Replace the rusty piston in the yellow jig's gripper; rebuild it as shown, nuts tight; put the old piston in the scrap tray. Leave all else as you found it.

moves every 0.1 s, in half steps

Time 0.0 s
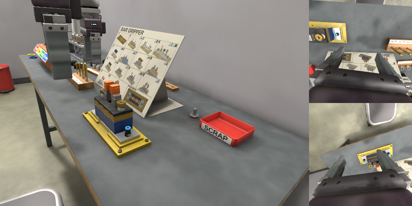C525 R458523339499600501450499587094e420408342 L449535416500600500449500586094e403427421

R496498501500500500460 L498498500500500500460
R492498512500496500460 L492490503500504500460
R481498532500490500460 L485478505500510500460
R472496551500480498476 L475468508500520500480
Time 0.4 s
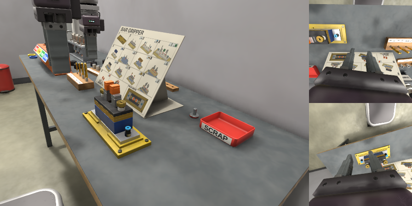C525 R456523343499600500446499584035e419407343 L447532417500600500454500589034e401425421

R464496565500470498500 L468462512500530500500
R459496570500460500500 L460460515500540500500
R460498572502450502500 L454464516500548500500
R460498574502442502500 L448470517500556502500
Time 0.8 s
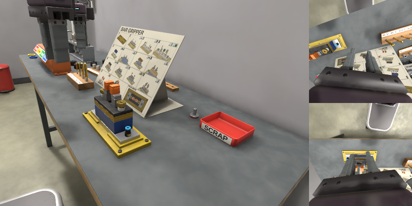C525 R448523358500600500422500562034e414406349 L439525420501600500485501599034e393417423

R458498574502436500500 L444478518500562502500
R458496574502434500500 L442486518500566502500
R460496574502432502500 L441492520500568502500
R460498574502430502500 L439496521500568500500
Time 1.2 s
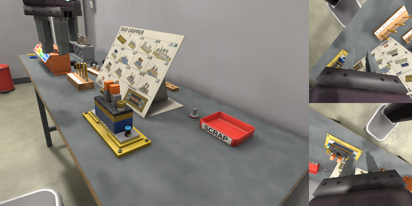C525 R440523372500600499403500523034e410405356 L428522424500600500528500596034e385411425

R460498574502432502500 L439498521500566500500
R458498574502436502500 L441498520500562502500
R458498574502442502500 L444498518500558502500
R463498569502448502500 L452498514500552502500
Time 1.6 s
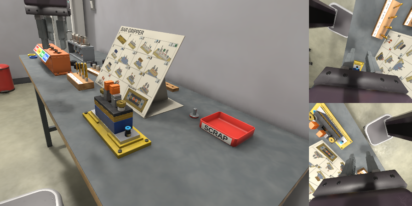C525 R431522389500600499404500471034e407406363 L414522428501600499573500569034e377407427

R468498560502456500500 L460500513502544502500
R474498547502466500500 L469500511502532500500
R480498536502476502500 L475498506500520500500
R485498521502488502500 L482498503500512502500
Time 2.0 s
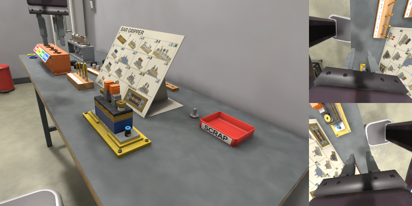C525 R426522399501600499413500450034e405407368 L408522431501600500586500551034e373406428

R493498509
hold
hold
hold
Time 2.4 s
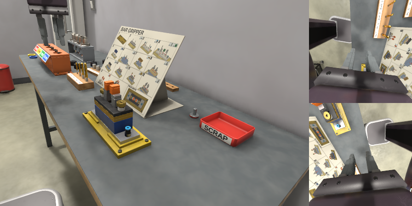C525 R426522400500600500413500450034e405407368 L408522431500600500586500550034e372406428

R498500498500498500500
hold
L498498498
hold
L498498500
L498498500
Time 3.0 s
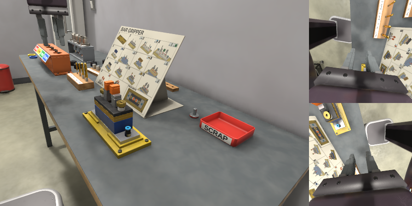C525 R426522399500600500414500449034e405407368 L407522431500600500586500550034e372406428

hold
B500499500
B502494501
B505484504
B508473507
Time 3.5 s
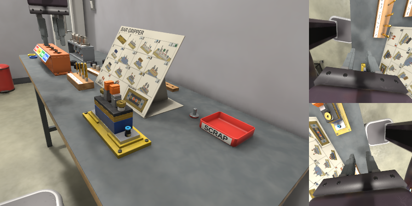C525 R427522398501600500414501449034e408407366 L408522430500600500586500551034e374406426

R507500493 B512463509
B515455510
B517448512
B518443514
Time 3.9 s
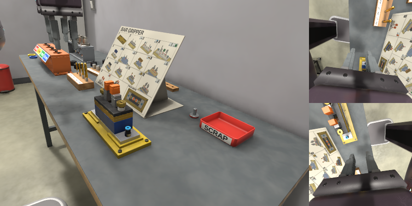C525 R442522387500600500416500446034e423407354 L423522417500600500585500553034e388406413

B519439514
B520437514
B520438515
B519440514
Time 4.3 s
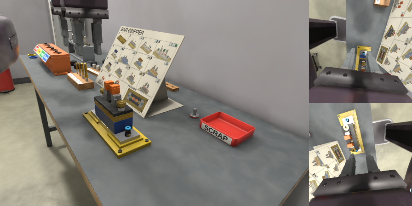C525 R463522372500600500418500442034e445407339 L442522401500600500582500557034e407406396

B518444513
B516450512
B514457510
B511466508
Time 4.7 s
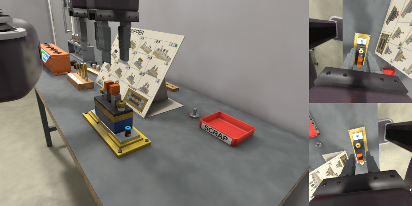C525 R481522360500600500420500440034e463407327 L459522389499600500580500560034e424406383

B507476506
B504487503
hold
hold
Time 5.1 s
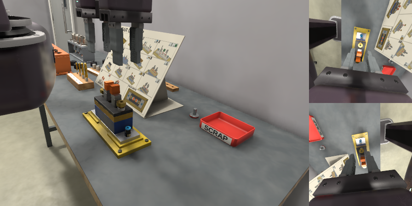C525 R486522357500600500421500439034e469407323 L464522385500600500579500561034e429405379

hold
hold
hold
hold
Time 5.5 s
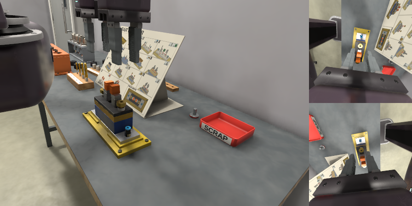C525 R486522357500600500421500439034e469407323 L464522386500600500579500561034e429406379

hold
hold
hold
R498506498e500508500 L498506498e500508500
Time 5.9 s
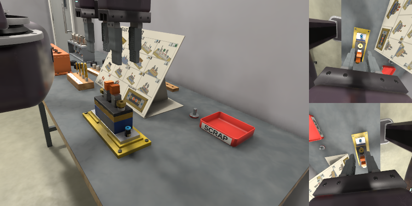C525 R485522357500600500421500439034e469407323 L463522386500600500579500561034e429406379

R500522498e500522500 L500522498e500522500
R500536498e500538502 L500536500e502538500
R500546500e503544506 L500546500e506544501
R498550500e503546508 L498550500e508546501
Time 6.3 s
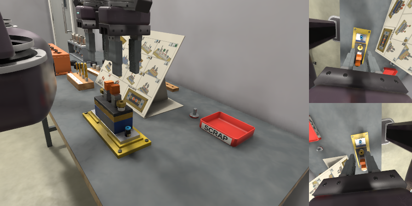C525 R486528357500600500421500439034e470414324 L464528386500600500579500561034e430413379

R498546500e501544504 L498546498e504544501
R498538498e500542498 L498538498e498540500
R500536498e500538498 L498536498e498540498
R500538498e500540498 L498538498e498540500
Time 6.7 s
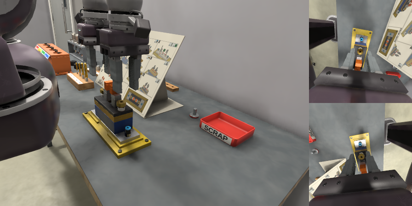C525 R485538357500600500421500439034e470423325 L464538386500600500579500561034e430422379

R498530500e497538492 L500530500e491538497
R498516500e494524491 L500516500e489524498
hold
hold
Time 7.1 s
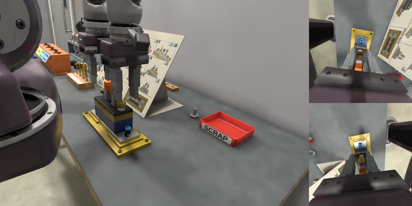C525 R485544357500600500421500439034e469428323 L464544386500600500579500561034e429427379

hold
hold
hold
hold
hold
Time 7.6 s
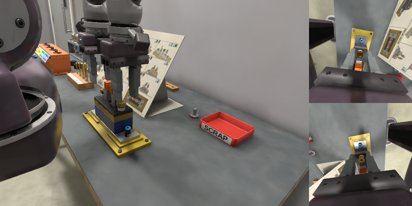C525 R485544357500600500421500439034e469428323 L464544386500600500579500561034e429427379

R495500505500504502500 L502500498500502500500
R492502512500512502500 L506502497500506498500
R490504512502520502500 L506506497500516498500
R488510510502530500500 L506510497500528500500
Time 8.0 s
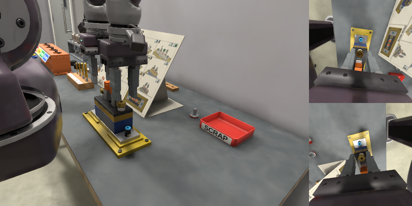C525 R484544359499600501416500445034e469429325 L465544385500600500583500556034e430428379

R489516506500544500500 L506516497500542500500
R492522501500554502496 L504520499500554500496
R494522499502562502500 L506522501500562500500
R493520497502564500500 L506522501500566500500
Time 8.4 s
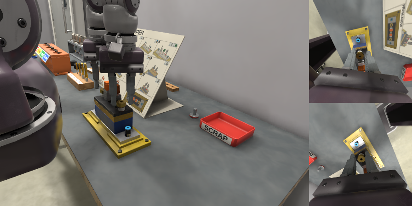C525 R483548360499600501403499476030e470431329 L466548385500600500596500527030e435430380

R493516497500554500500 L504516499500556498500
R494512499500536500470 L502510500500536498470
R498506500500496500500 L498506498500496500500
R504504499500454500500 L494504499500454500500
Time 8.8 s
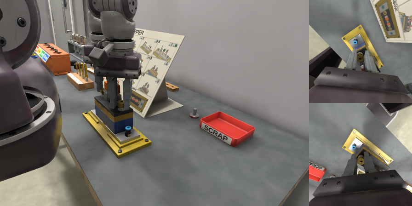C525 R482551360500600501400500505024e470432330 L467551385500600500600500497024e437432380

R506504501500418500500 L489504498500416500500
R509504503500392500500 L487504496500390500500
R509504505498382498500 L487504494500380500500
R507504507498380498500 L488504492500380500500
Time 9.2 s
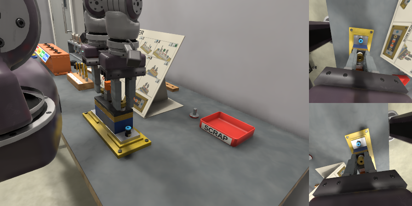C525 R484551360499600501422500438024e472433331 L465551385501600500576499564024e436431380

R506504509500380498500 L490504490500380502500
R504504510500386498500 L492504489500388502500
R501504506500428498500 L495504493500430500500
R500504500500478498510 L497504496500478500510
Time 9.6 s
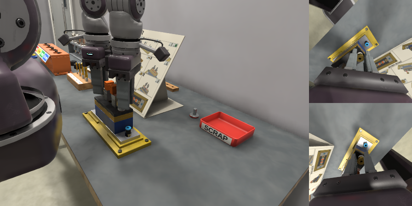C525 R485551362499600500484500401024e472433332 L464551383501600501514499599024e435431379

R499504496500520500506 L498504500500520502506
R497504494500552500500 L499504504500552502500
R495498493500582500500 L501498508500582500500
R492498491502606500500 L503498508498604500500
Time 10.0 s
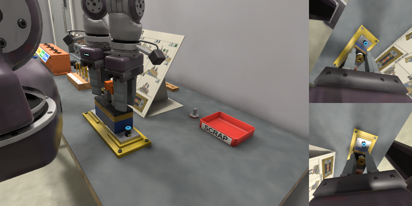C525 R484552361499600500450499413030e472433332 L464552384500600501548500588030e436432379

R490498491502614500500 L507498507498614500500
R490498491500618500500 L509498505500618498500
R489498494500618500500 L509498503500618498500
R487500498500610500500 L509500503500610500500
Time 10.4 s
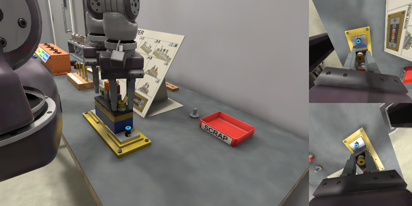C525 R482552360500600501402500483030e471433330 L466552385500600500598500519030e437432380

R492500499500568502500 L506500501500568500500
R498498500500520502470 L502498500500520500470
R502498500500478500500 L496498499502478500500
R504498499500446500500 L491498497502446500500
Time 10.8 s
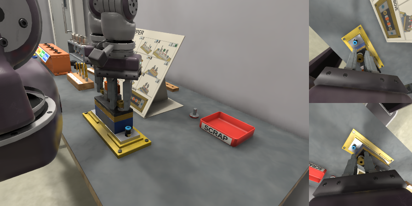C525 R482552360500600501400500505024e470433330 L467552386500600500600500497024e437432380

R508500501500416500500 L489498496500416500500
R509500503500394498500 L489498494500394500500
R509500505500384498500 L488498492500384500500
R507500507500382498500 L490498490500380500500
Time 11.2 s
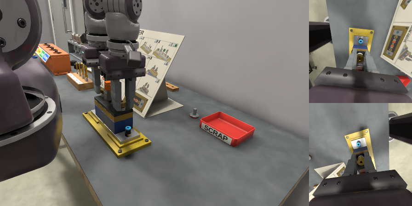C525 R483552360499600501416499446024e472433331 L465552385500600500583500555024e436432380

R505500507500382498500 L492498489500380500500
R503500508500390498500 L494498489500390500500
R503500506500432498500 L497498492500432500500
R500500500500480498510 L499500496500480500510
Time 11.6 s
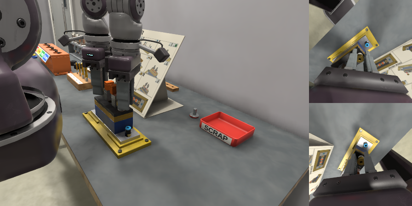C525 R485552362499600500482500402024e472434332 L464552383500600500516500599024e435432379

R499500496500522500506 L500500502500522500506
R499500494500554500500 L501498504500554500500
R497498492502584500500 L501498506500584498500
R492498491502606500500 L503498508500606498500
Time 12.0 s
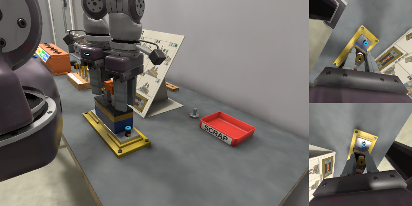C525 R484552361499600500451500413030e472433331 L464552384500600500548500588030e435432379

R490498491500616500500 L505498507500614500500
R488498492500616500500 L509500507500616500500
R489498496500618500500 L511500504500618500500
R489500498500610502500 L508500501500610500500
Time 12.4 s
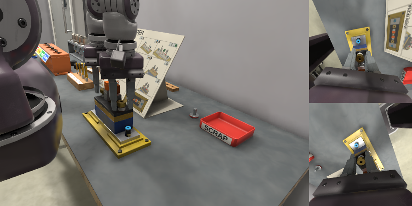C525 R483552360500600501402500483030e470433330 L466552386500600500598500520030e436432380

R491500497500568502500 L506498499500570498500
R496498499500520500470 L500498500500520498470
R500498500500478500500 L496498499500476500500
R504498499500448500500 L494498499502446500500
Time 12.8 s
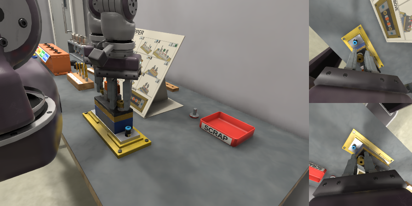C525 R482552360500600501400500505024e470433330 L467552386501600500600499497023e437432380

R508498501500416500500 L489498498502416500500e500496500
R509498503500392500500 L489498494500394500500e500496500
R509498505500384498500 L488498492500384500500e498498498
R507498507500384498500 L490498490500382500500e497500496
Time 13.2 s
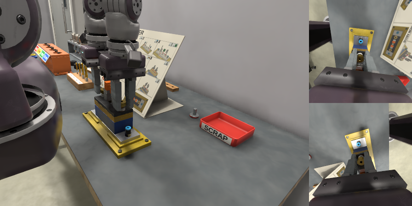C525 R484552360499600501423500436024e472433331 L465552385501600501576499565023e436431380

R506500509500384498500 L494498489500382500500e499500496
R504500510500390498500 L496498489500392500500e499500496
R503500506500430500500 L499498492500432500500e498502498
R500500502500476500500
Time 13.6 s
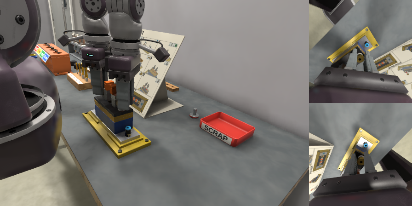C525 R485552362499600500486500401024e472433332 L464551383500600501513499599023e436431379

L500498498500496498500
hold
L502498500
L502498500500502500500
hold
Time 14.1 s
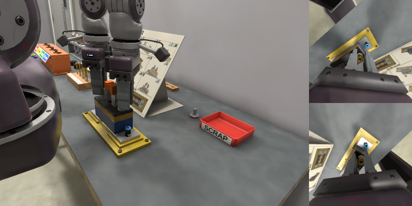C525 R485552362499600500487500401024e472434332 L463552383500600500511500599022e435431379

hold
R499500496500526500510 L502498502500526500510
R499500494500556500507 L503498506500556500508
R496500490500584500500 L503500508500586500500
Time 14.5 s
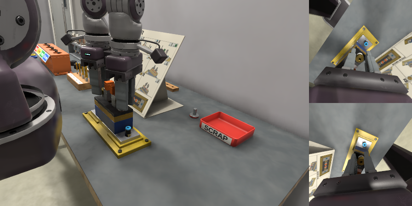C525 R484552361499600500460500409024e472433332 L464551384500600501538500592030e436431379

R494500491502606500500 L505500507498606500500
R492500491502616500500 L507500507498616500500
R491498493500616500500 L509498507500618498500
R487498496500618500500 L509498503500618498500
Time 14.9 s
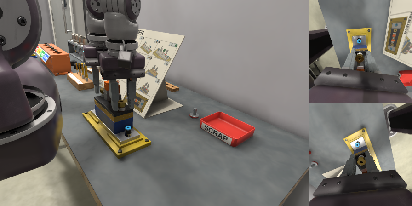C525 R483552360500600501404500472031e471433331 L466551385500600500595500530030e436432380

R487498498500610500500 L508498501500610500500
R491498497500568502500 L506500499500568500500
R498500498500520502470 L502500500500520498470
R502500498500478500500 L496498499500478498500
